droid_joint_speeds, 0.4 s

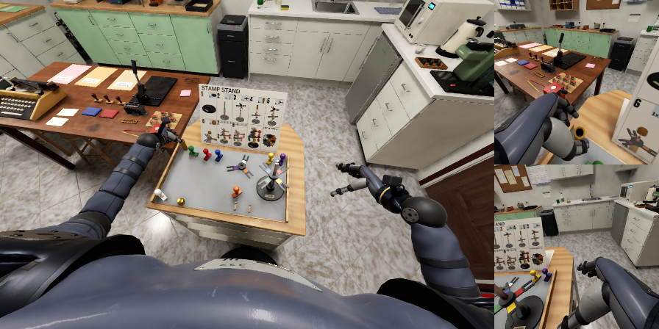R joints -23 37 14 130 50 -54 46, 424 -262 211, 21 63 -74, 95 -31 0, 96, tips 15 -12 123, 21 106 124, 4 106 125, -13 107 122, -28 104 102. L joints 13 39 -11 82 22 -43 74, 621 420 102, 45 -38 -81, -64 -77 0, 26, tips 15 -18 124, 15 -75 126, 6 -44 74, -10 -40 66, -21 -39 60. Torso joints 878. Base. Head 8 57. Camera 119 9 716, 54 8 -84, 14 -99 0

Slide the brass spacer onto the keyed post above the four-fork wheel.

[0.00, 0.00, 0.00, 0.00, 0.00, 0.00, 0.00, 0.00, 0.000, 0.000, 0.000, 0.000, 0.000, 0.000, 0.000, 0.000, 0.000, 0.000, 0.000, 0.000, 0.000, 0.000, 0.000, 0.01, -0.06, -0.03, -0.15, -0.03, 0.13, -0.03, 0.73, 0.000, 0.000, 0.000, 0.000, 0.000, 0.000, 0.000, 0.000, 0.000, 0.000, 0.000, 0.000, 0.000, 0.000, 0.000, 0.000, 0.000, 0.000, 0.000, 0.00, 0.00]
